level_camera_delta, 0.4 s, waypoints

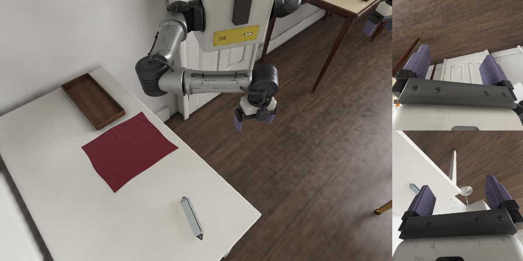R 185 626 509, 0 100 0, 96 0 27, 94. L 742 547 928, 0 100 0, -96 0 -27, 94. Base. Camera 860, 0 80 60, 100 0 0

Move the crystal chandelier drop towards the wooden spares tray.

R460539366488492482500 L500500500 B500500500
